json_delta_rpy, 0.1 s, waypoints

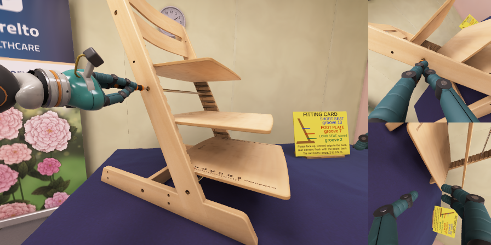R 491 -390 239, 83 25 -49, 47 15 87, 46, tips 0 -32 145, 12 31 147, -12 31 146. L 590 137 382, 88 -47 2, -31 -62 -72, 0, tips 0 -9 148, 12 -11 156, -12 -36 158. Base. Head 0 9. Camera 199 0 361, 99 0 -15, 0 -100 0

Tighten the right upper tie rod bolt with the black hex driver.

{"right": {"position": {"x": 1.6, "y": 0.1, "z": -0.3}, "rotation": {"roll": -0.1, "pitch": 0.2, "yaw": -0.1}, "grip": 0.37, "thumb": {"thumb_x": 0.0, "thumb_y": 0.8, "thumb_z": 0.0}, "index": {"index_x": 0.0, "index_y": 0.8, "index_z": -0.3}, "middle": {"middle_x": 0.0, "middle_y": 0.2, "middle_z": 0.3}}, "left": {"position": {"x": 7.2, "y": 2.2, "z": -1.9}, "rotation": {"roll": 1.3, "pitch": 0.1, "yaw": 0.6}, "thumb": {"thumb_x": 0.0, "thumb_y": -37.8, "thumb_z": -33.9}, "index": {"index_x": 0.0, "index_y": 11.0, "index_z": -3.0}, "middle": {"middle_x": 0.0, "middle_y": 62.2, "middle_z": -19.0}}, "base": {"forward": 0.0, "left": 0.2, "turn_left": 0.0}, "head": {"pan": -0.3, "tilt": -0.1}}
